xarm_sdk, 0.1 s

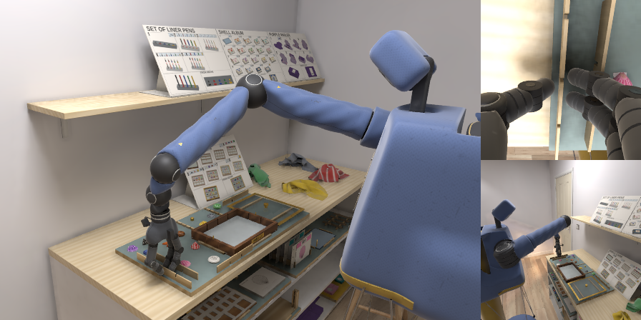R 694 290 48, 0 -6 -100, -11 -99 6, 14, tips 0 -19 177, 15 17 178, -15 17 178. Base. Camera -80 1105 772, 50 -81 -30, -85 -53 3
arm.set_servo_cartesian([694.2, 290.5, 48.4, 176.7, -0.1, -6.0])
arm.set_gripper_position(76)
arm.move_thumb(0.0, -19.0, 176.5)
arm.move_index(15.2, 17.2, 178.1)
arm.move_middle(-15.2, 17.2, 178.1)
base.move(0.0, 0.0, 0.0)

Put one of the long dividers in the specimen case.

arm.set_servo_cartesian([693.8, 289.9, 48.4, 176.7, -0.1, -6.0])
arm.set_gripper_position(78)
arm.move_thumb(0.0, -19.4, 176.5)
arm.move_index(15.2, 17.2, 178.0)
arm.move_middle(-15.2, 17.2, 178.0)
base.move(-0.1, 0.1, 0.0)
